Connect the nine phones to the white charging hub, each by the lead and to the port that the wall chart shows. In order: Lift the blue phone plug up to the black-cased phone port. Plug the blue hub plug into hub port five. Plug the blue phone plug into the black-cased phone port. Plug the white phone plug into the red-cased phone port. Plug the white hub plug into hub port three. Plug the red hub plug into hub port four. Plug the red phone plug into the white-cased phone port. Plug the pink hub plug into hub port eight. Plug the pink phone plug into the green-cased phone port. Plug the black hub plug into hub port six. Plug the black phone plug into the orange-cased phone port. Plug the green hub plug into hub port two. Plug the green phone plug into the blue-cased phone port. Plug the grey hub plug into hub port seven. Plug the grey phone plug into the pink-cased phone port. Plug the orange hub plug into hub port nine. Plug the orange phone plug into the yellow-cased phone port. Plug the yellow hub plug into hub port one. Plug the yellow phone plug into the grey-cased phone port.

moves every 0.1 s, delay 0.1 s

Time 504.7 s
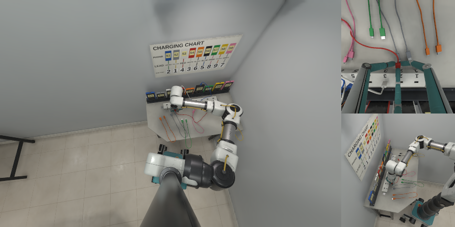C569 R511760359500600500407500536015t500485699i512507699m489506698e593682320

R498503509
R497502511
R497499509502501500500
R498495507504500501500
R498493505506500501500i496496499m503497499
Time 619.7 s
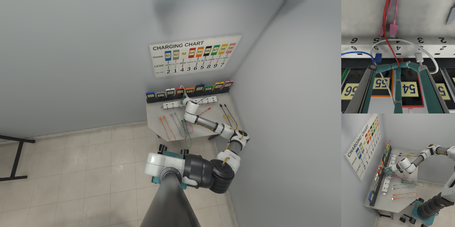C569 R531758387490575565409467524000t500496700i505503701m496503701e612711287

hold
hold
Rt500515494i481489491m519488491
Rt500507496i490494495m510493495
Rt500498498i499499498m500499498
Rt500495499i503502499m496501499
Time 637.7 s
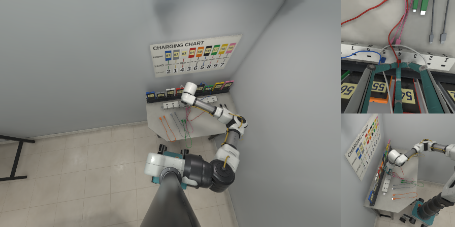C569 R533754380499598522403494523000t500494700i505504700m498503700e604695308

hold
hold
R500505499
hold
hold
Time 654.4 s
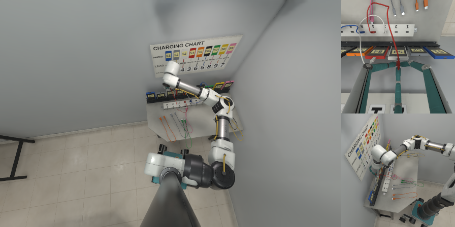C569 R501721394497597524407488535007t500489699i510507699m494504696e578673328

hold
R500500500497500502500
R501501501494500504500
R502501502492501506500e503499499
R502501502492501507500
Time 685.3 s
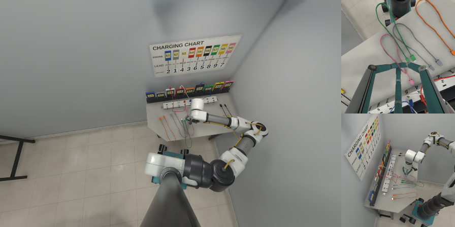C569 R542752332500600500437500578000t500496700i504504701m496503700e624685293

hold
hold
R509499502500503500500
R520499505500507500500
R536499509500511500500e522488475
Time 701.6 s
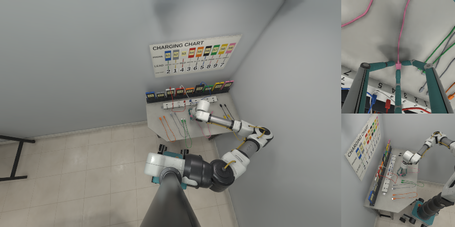C569 R548768349489598514402492481023t500482699i515509699m484509699e629685286

hold
Rt500504500i497498500m504498500
Rt500499500i501500500m504497500
Rt500503499i496497499m504497499
Rt500507497i490495496m509494496
Rt500510497i488493496m512493496
Rm512493496
Rm510495497
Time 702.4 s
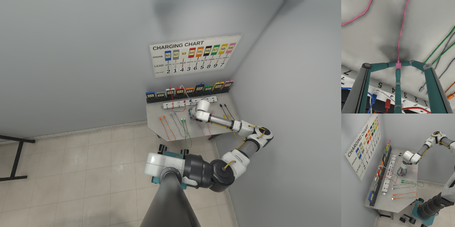C569 R547768349489598514402491481015t500487699i513508699m488507698e629685286

R499501498i489492496m508495498
R499498498m507496498
R499493498
R499483498
R499476499
R499479499i490490495m506498498
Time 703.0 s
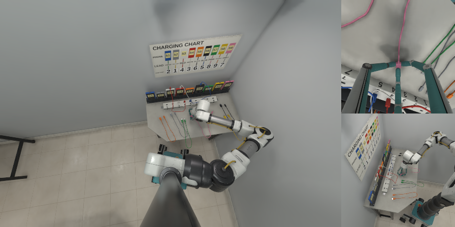C569 R547765348489598514402492481013t500487699i512508699m490506698e630683286

hold
hold
hold
R504495502500505500500t500505498i494492497m502500500
R512490505500510500500
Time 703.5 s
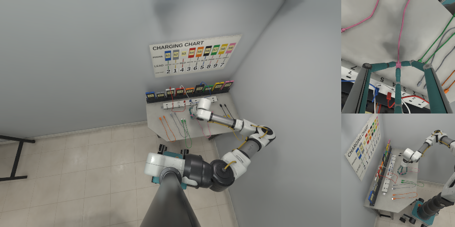C569 R548762348489598513402492481013t500487699i513508699m490506698e630682286

R524484509500518500500
R533480512500524500500i493492497
R540480515500526500500e514483484
R545484517500524500500e512486484
R549491520500519500500e512487483
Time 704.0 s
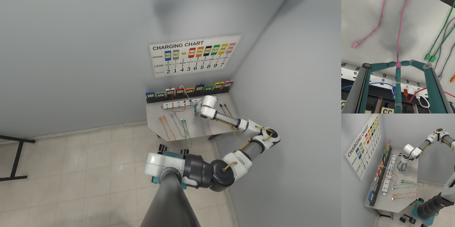C569 R560755353493598516401491510014t500487699i513507699m490506698e634677281

R553497522500514500500
R555501524500511500500
R555502524500509499500t500506498m501500500
R551505523498508499500
R545507523497507498500
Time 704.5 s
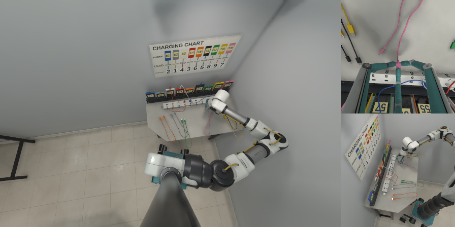C569 R581755362496599517405491529014t500487698i513507699m490506698e637674276

R535511523493505498500
R526515522489503497500
R517515519488501498500
R510512514490500498500i492491496m500501500
R505506507
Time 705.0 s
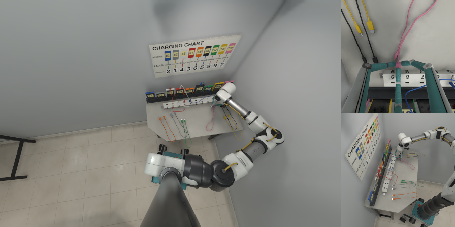C569 R597761372499600503407498536014t500487698i513507699m490506698e631675286

hold
R500499499500500499500
hold
hold
hold
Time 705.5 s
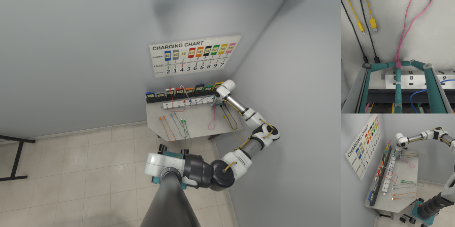C569 R599762373500600500407500536014t500487698i513507699m490507698e631676287

hold
R498498503t500505499i494493497m499499500
R497498506t500504499i495494498
R497498509m499500500
R497497509t500504499i496495498
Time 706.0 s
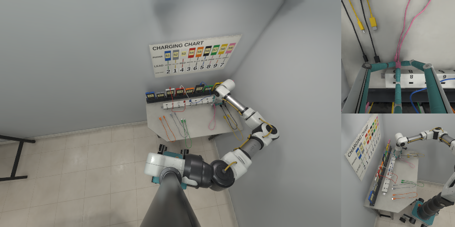C569 R598762374500600500407500536014t500486699i513507699m489506698e630676288

R497495508501501500500
R497492506503501500500m499501501
R498491504505501501500
R499490503508500501500i495496498m502499499e509494489
R498491503510500501500e511496484
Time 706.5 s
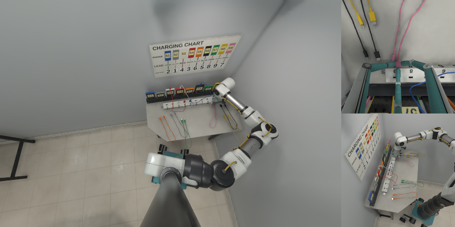C569 R598760378499600504407498537016t500486699i513507699m488507699e629676289

R498492503512500502500
R498493503513500502500
R499494502514500502500
R498494503515500502500
R498496502517500503500
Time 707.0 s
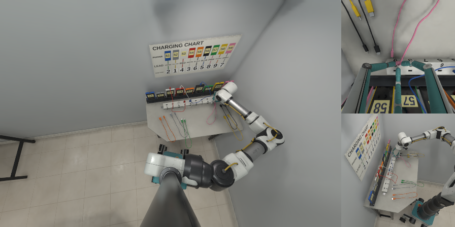C569 R597757381497598522407489535014t500486699i513508699m491506698e634675281

R499497499518500503500
R499499496518499503500
R499499496513499502500
hold
R498498500503500501500
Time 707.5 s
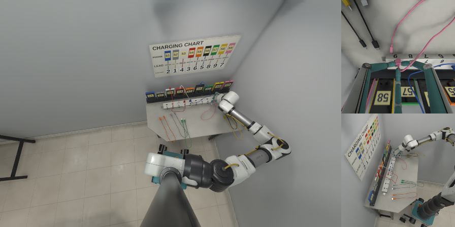C569 R597756382493590544407478531014t500486699i513508699m491506698e639677269

hold
hold
hold
hold
hold
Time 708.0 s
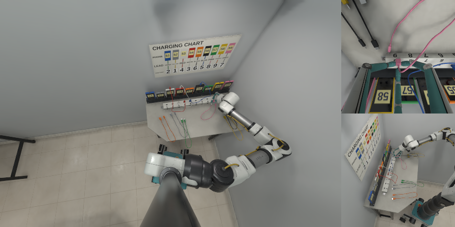C569 R597756382493589545408477531014t500486699i513508699m491506698e640677267

R499498498
R499496496
R499492495
R500488496499500499500
R501487503497500499500
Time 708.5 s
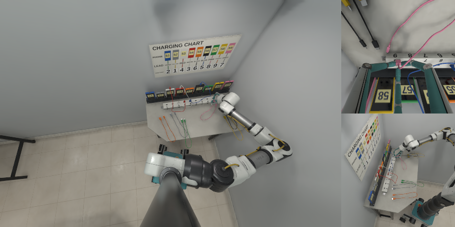C569 R597755381493589545408477531014t500487699i513508699m491506698e640677266

R502489512495500499500
R502494522495500499500
R502497527
R502499531
R502499531
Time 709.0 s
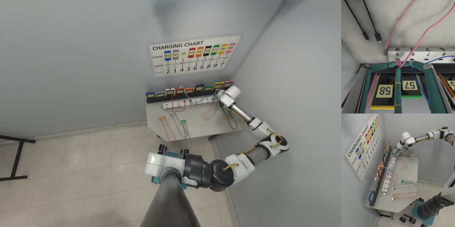C569 R598752388494591540407480532014t500487699i513508699m491506698e638676273

R502499529i497495499
R501499524e491498518
R501499514e494498513
R500499506
hold
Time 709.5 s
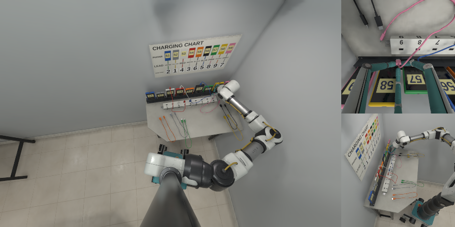C569 R600752398494592540407480532014t500487699i514508699m491506698e633676283

hold
hold
hold
hold
hold
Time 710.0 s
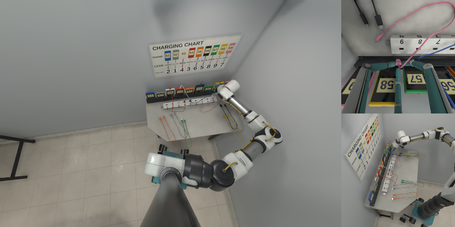C569 R600752399494591540407480532014t500487699i514508699m491506698e633676283

hold
hold
R499502499
R499506499499500500500
R499510498
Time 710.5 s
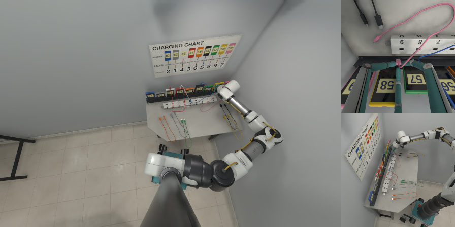C569 R600753399494591540407480532014t500487699i514508699m491506698e633676283

R499511499499500500500
R498511498
R498510498
R499509498
R499507498
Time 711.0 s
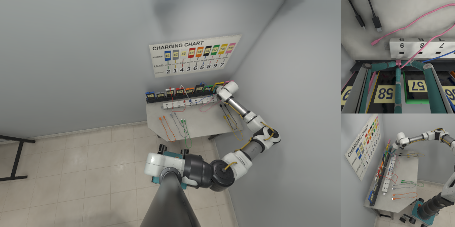C569 R600758398494592539407480532014t500487699i514508699m491506698e632678283

hold
R499501499t500502499i496496498
Rt500501500i499499500
Rt500499500i501500500
Rt500499500i502501500m499501500
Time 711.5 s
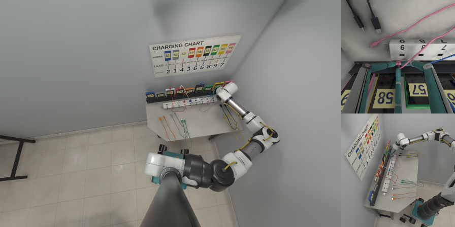C569 R600760398494592539407480532015t500486699i514509699m491506698e632679283

Rt500498500m498501500
Rt500499500
Rt500499500m498501500
R498498499t500499500m497501501
R497497498t500498500m497502501
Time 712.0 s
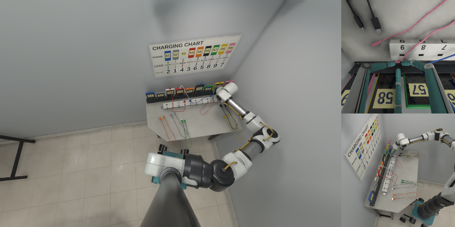C569 R600760398494592539407480532019t500484699i515509699m488507698e632679283

Rm497502501
Rm498501501
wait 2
R500499497
R501499494502500500500
R502499491503500500500
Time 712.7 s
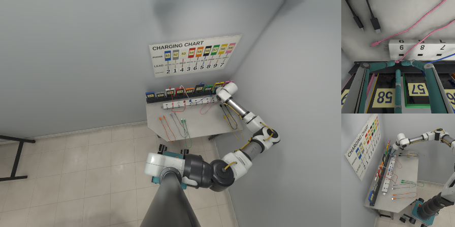C569 R600760398494592539407480532023t500482699i515509699m485509699e632679283

R501499490505499501500
R502499490
R501499491504500501500
hold
hold
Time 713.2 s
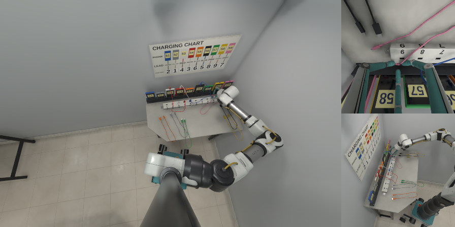C569 R601760395493590543407478531023t500482699i515509699m485509699e635679277

hold
Rt500502500i498499500m502499500
Ri498498499m503498499
Rt500506498i492495497m508495497
Rt500499500i501500500m500501500
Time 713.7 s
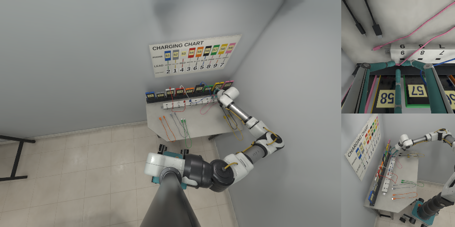C569 R601760394493589545408477531019t500484699i514508699m486508699e636679276

Rt500502500i497498500m503499500
Rt500499502i502501502m497502502
Rt500501500i498499500m502499500
Rt500499501i501501501m498501501
hold
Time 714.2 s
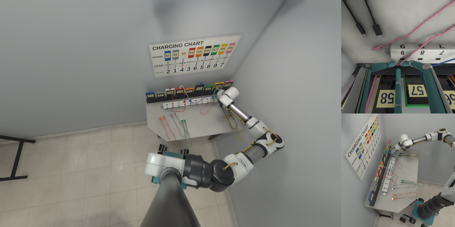C569 R601760394493589545408477531014t500486699i511507699m489507699e636679276

hold
hold
R499499498499500499500t500504499i498498500m502498500
Ri496498499m504498499
R499499498t500508498i491495497m509495497
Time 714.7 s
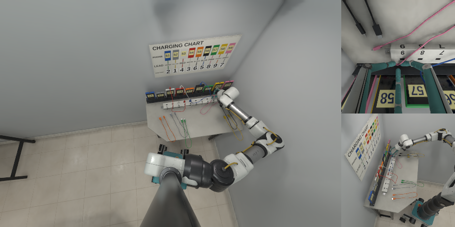C569 R601760394493589544408478531013t500487699i511506699m489506699e635679276

R499499498499500500500t500504500i497498500m503498500
Rt500503501i498499501m502499501
Rt500503501i498499501m501499502
Rt500505500i497497500m503498500
Rt500506499i496497500m504498500
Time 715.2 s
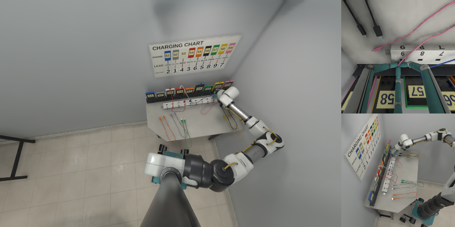C569 R601760394493590543408478531002t500492700i507505700m494504699e635679276

Rt500507499i495496500m505497500
Rt500508499i495496499
Ri498498499m506496499
Rt500509496i491494496m508495496
Rt500513494i485490493m514491493
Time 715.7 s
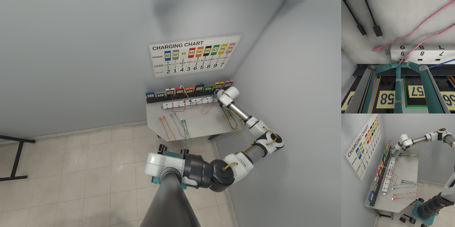C569 R601760394493590543408478531000t500494702i506505701m496504701e635679277

hold
Rt500513495i485490494
hold
R499496501498500499500
R499493503496500499500
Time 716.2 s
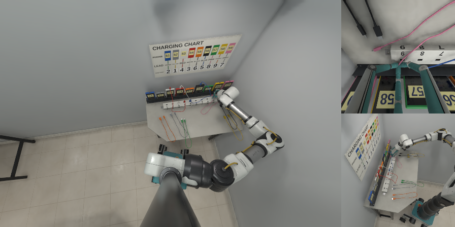C569 R601760394493590543408478531000t500495701i505505701m496503701e635679277

R498490506493500499500
R497489506493500499500
R498489506493500499500
R498490505494500499500
R499493503496500499500
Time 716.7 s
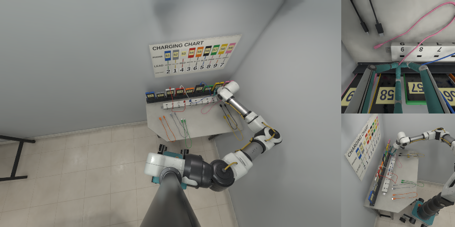C569 R601756396495594534407483533000t500495701i505504701m496503701e632677284

hold
R499498500
hold
hold
R498495499499500500500
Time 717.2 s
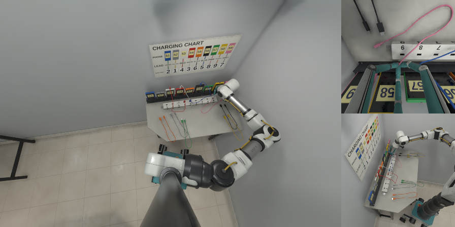C569 R601756396495595532407484533000t500495701i505504701m496503701e632676285

R498491498497500499500
R499486498496500499500
R498484497496500499500
R499484498496500499500
R499487498496500499500
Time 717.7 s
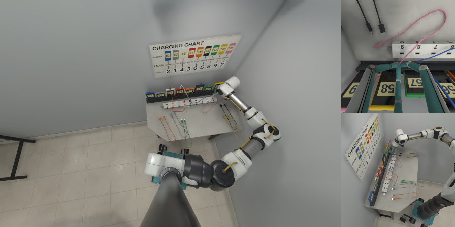C569 R601752395496596528407486534000t500495701i505504701m496503701e631675287

R499491498
R499495499
hold
hold
hold
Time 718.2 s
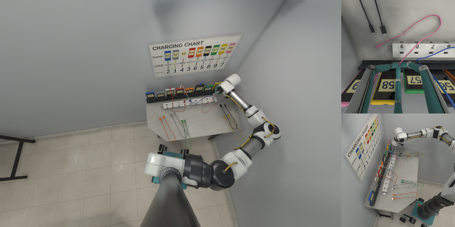C569 R601749395496597525407488534000t500495701i505504701m496503701e630673288

R499496496
R499492492
R499487486
R498485480
R495488470e515492476
R492492461500500501500e517493471
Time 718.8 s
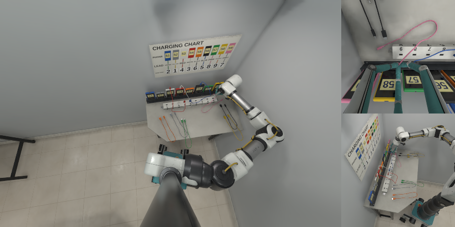C569 R601746390497597525407488534000t500495701i505504701m496503701e633672285

R489497453e518494466
R486499449
R480502452501499500500
R472504458502499500500
R462506466503500501500
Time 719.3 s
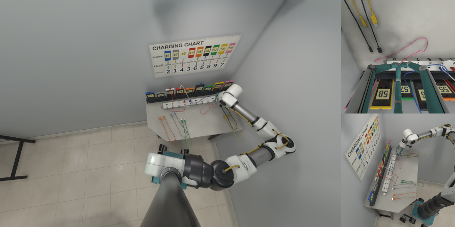C569 R594745369496596527407487534000t500495701i505504701m496503701e640670269

R454509471504500501500
R448510473505500501500
R447511472506500501500
R451512473507500502500
R458514475507500502500
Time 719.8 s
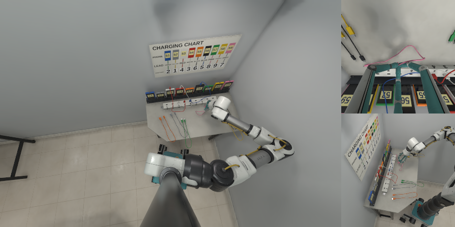C569 R576749359495594534407483533000t500495701i505504701m496503701e640674267

R470519480508500502500
R481522483508500502500
R490524484508499501500
R495523483506499501500e504507478
R497520484e503504482
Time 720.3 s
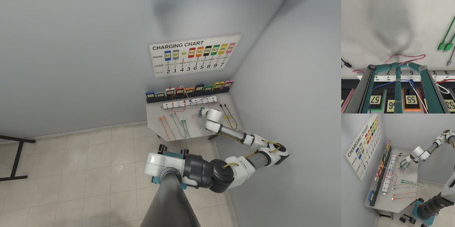C569 R566758352493590544407478531000t500495701i505504701m496503701e640682263

R500517485502500500500e503501485
R501515484
R501514484
R500512486
R500509489
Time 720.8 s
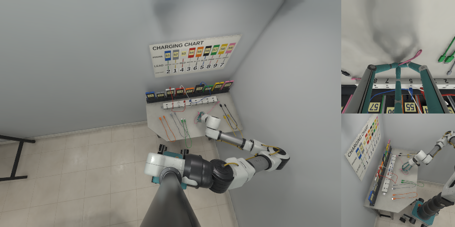C569 R566766345493588546407477530000t500495701i505504701m496503701e641684257

R500505494t500508496i490493495m509494495
Rt500500498i499498497m501499497
Rt500494499i504501499m495502499
Rt500494500i505502500m494503500
Rt500494500
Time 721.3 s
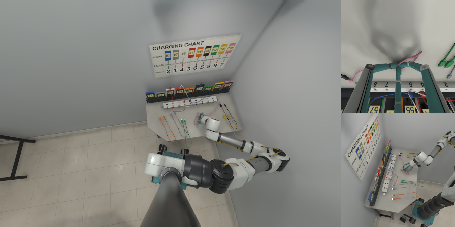C569 R566768343493588546407477530004t500491699i508505699m494504699e641685255

Rm496502500
Rt500495500i505502500m495503500
Ri504502500
Rt500498500
hold
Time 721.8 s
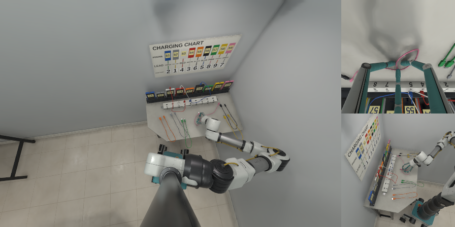C569 R566768343493588546407477530020t500483700i514508700m486508699e641685255

hold
hold
hold
hold
hold
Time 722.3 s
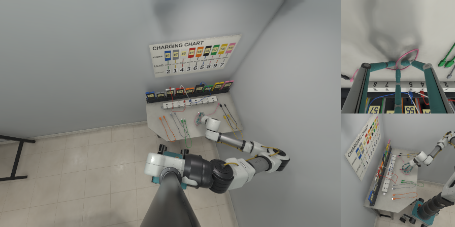C569 R566768343493588546407477530020t500484699i514508700m486508700e641685255

hold
hold
hold
hold
R499495499499500500500
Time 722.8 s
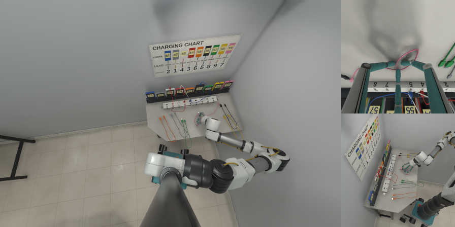C569 R566768343493588546407477530020t500484699i514508700m486508700e641685255

R500490500498500500500t500499500i501501500
R500484503496501499500
R499481506492501498500
R496479512487501498500
R495479517483500497500
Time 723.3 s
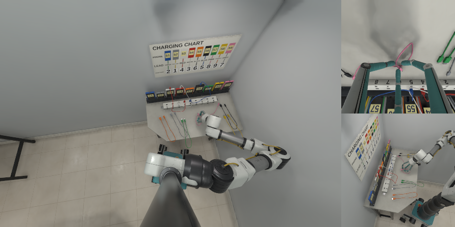C569 R566763345494591541408479532021t500483699i515509700m486508700e641683258

R494481518483500497500
R495484514485499498500
R496489508490500499500
hold
hold
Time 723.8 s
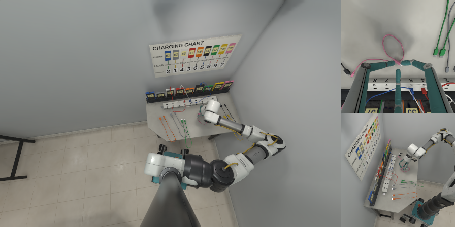C569 R565757349496598521407489535021t500483699i515509700m485508700e637679274

hold
hold
hold
hold
hold
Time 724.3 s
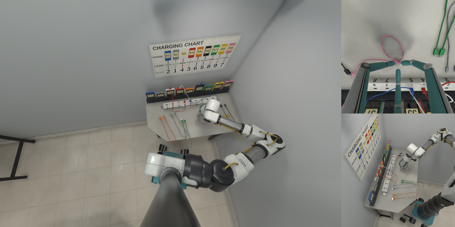C569 R565757349496598520407489535021t500483699i515509700m485508700e637679275

hold
hold
hold
hold
hold
